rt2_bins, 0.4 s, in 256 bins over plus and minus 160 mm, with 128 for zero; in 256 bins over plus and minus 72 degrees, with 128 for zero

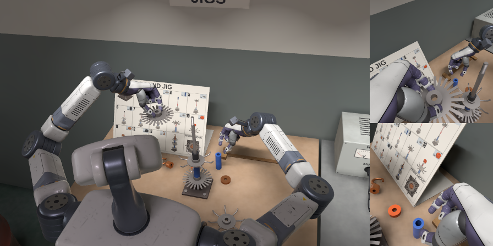R 652 -69 109, -27 38 -88, 82 57 0, 19, tips 15 23 124, 15 70 125, 6 44 74, -10 40 66, -21 39 60. L 535 135 342, -15 -45 -88, -95 32 0, 13, tips 15 -27 124, 15 -65 125, 7 -45 62, -10 -43 56, -22 -42 51. Base. Camera -361 -301 1075, 73 27 -63, 29 -95 -8

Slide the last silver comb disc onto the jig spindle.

0 128 128 128 128 128 128 204 128 128 128 128 128 128 128 128 128 128 128 128 128 128 128 132 96 159 129 128 124 255 128 128 128 128 128 128 128 128 128 128 128 128 128 128 128 128 128 128
